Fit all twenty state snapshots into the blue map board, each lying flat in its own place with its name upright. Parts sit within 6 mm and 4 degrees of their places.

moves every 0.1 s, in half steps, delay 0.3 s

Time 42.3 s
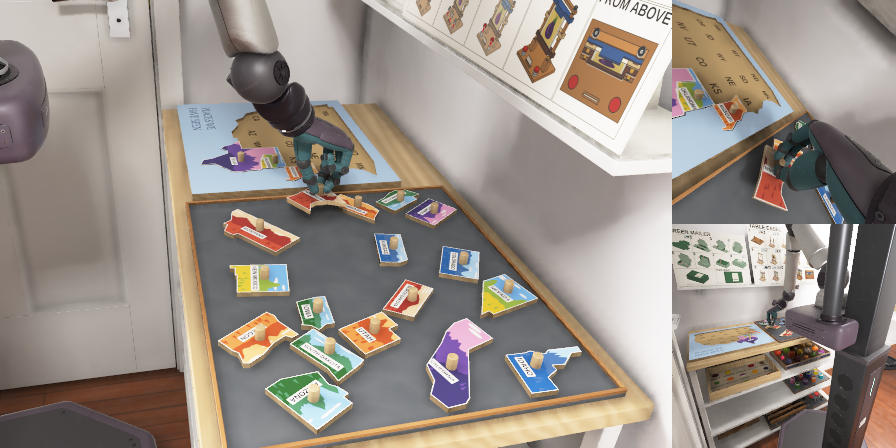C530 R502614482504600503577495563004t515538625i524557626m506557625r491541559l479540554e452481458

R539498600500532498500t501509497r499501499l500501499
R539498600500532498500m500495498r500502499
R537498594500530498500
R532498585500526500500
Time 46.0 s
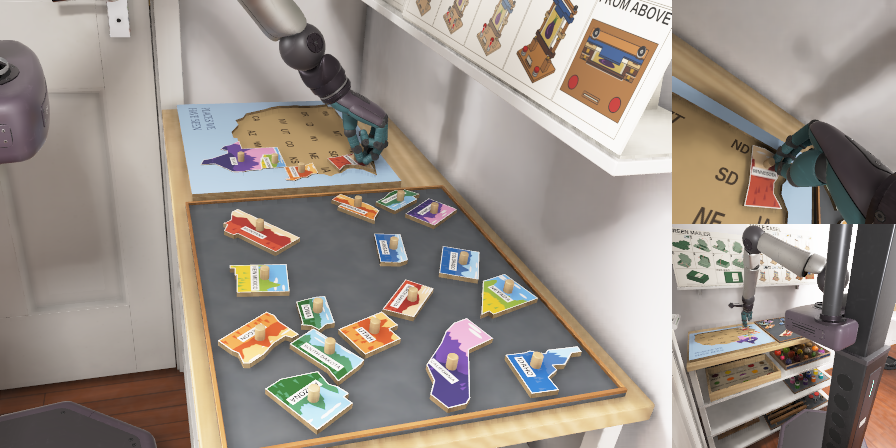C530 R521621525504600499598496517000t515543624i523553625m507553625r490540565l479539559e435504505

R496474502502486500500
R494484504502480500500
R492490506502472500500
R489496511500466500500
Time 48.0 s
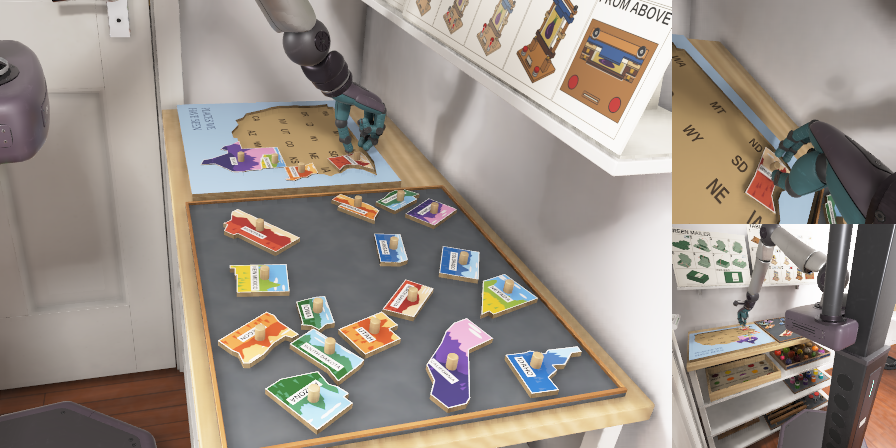C530 R518618529504600502586495551014t515532625i524561626m507562625r490540566l479539559e448495486

Rt500500499i499500500m500499500
Rt501504498i499499498m499498498r500500499
Rt501509497i499497498m499497498r500500497l500500497
Rm500496498l501500497
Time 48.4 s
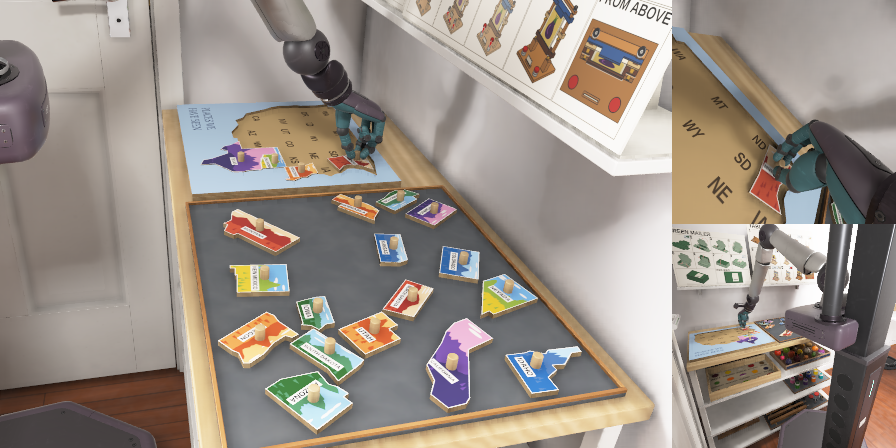C530 R518621529504600502586495551005t515536625i524555626m507557626r490540566l479539559e449498488

R500496496i499496499r500500497
R500486498i499495498m500496498r500500497l501501498
R500474498r500500497l501501498
R500462498502502500500r500500497l500500498
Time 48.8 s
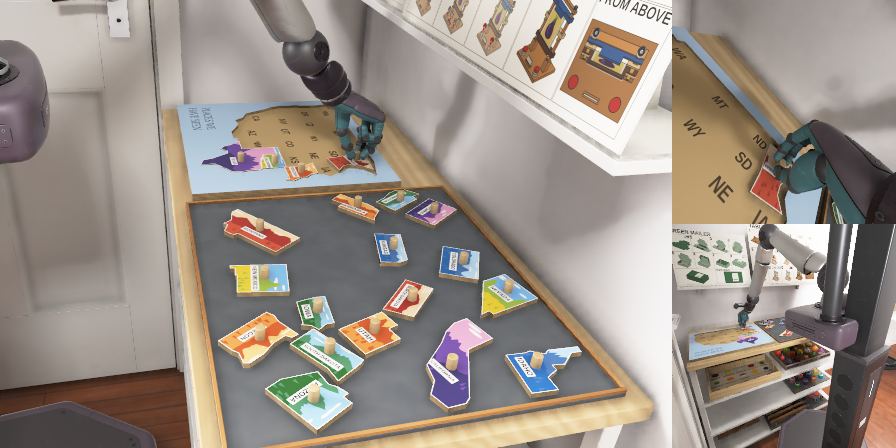C530 R518621529504600502586495551004t515538624i524556625m506557625r490540563l479539557e449498488

R500460494500504500500t501508497i499496499r500500497l500500498
R504468492500508500500
R505478490500512500500r500501498l500501498
R507488490500518500500
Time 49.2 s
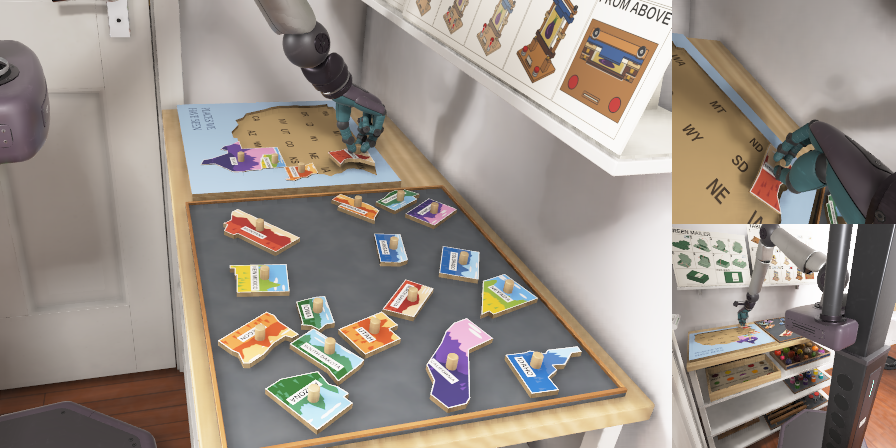C530 R518616529504600503586495550004t515538624i524555625m506557625r491540559l479540554e448494486

R507496488500520500500
R505504490500518500500r499501499l500501499
R505512490500514500500
R506516492500510500500
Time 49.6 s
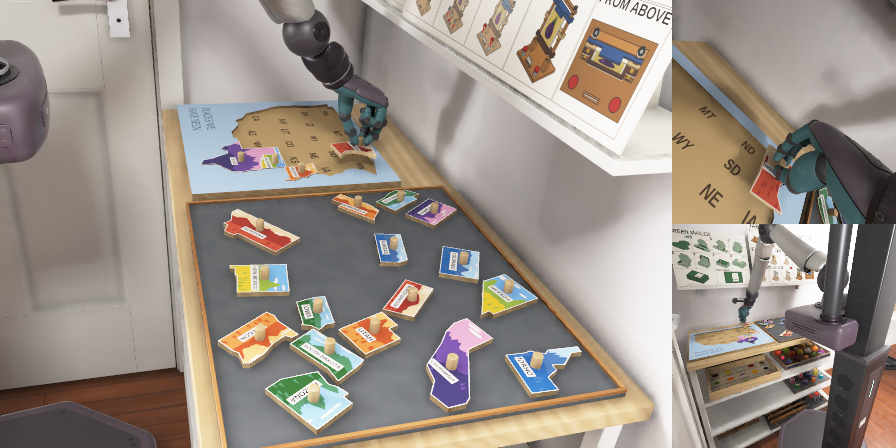C530 R519614527504600502590495542004t515538624i524555625m506557625r491541558l479541552e444493490

R502518494r500501499
R500514496
R500508496
R500504498
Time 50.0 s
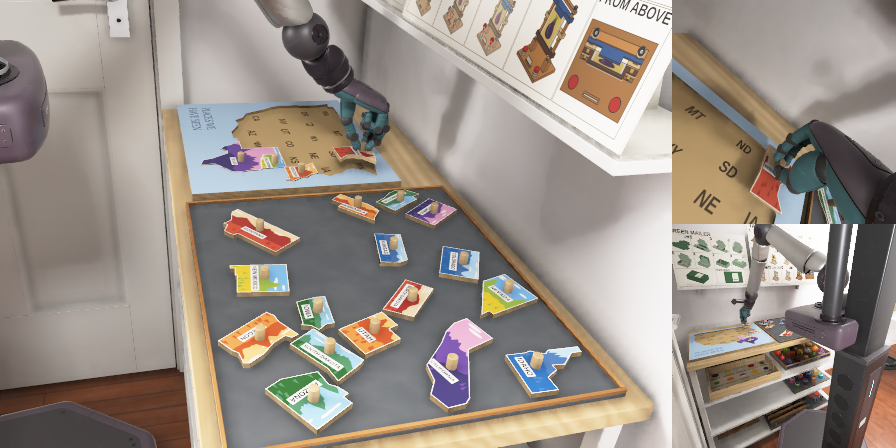C530 R520616526504600502593495536004t515538624i524555625m506557625r490542557l478541551e442496494

hold
hold
hold
R498502496502500500500
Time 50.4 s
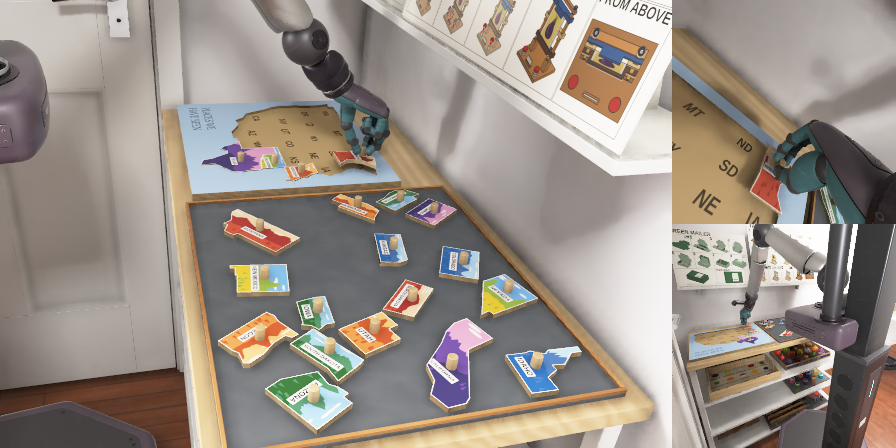C530 R520618526504600502593495536004t515538624i524555625m506557625r490542556l478541551e443497494

R498506496504500500500
R498512496
R498514496
R502512494502500500500
R504508492
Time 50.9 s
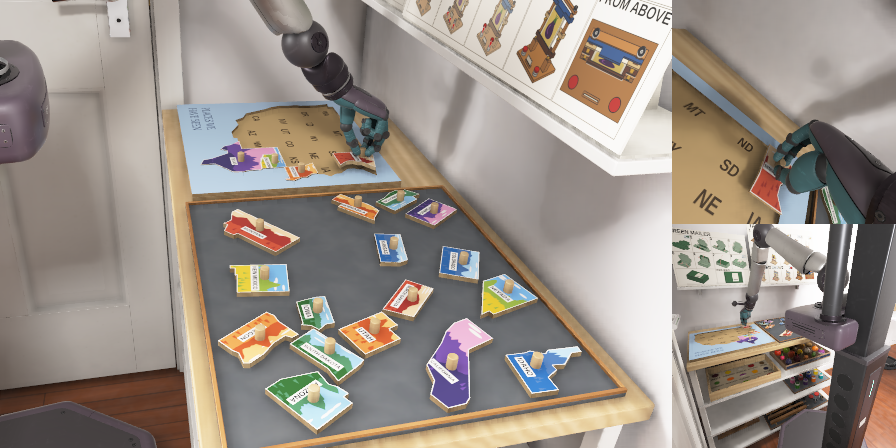C530 R520619526504600503593495536004t515538624i524555625m506557625r490542556l478541551e443498494

R504506492
R502504494
hold
hold
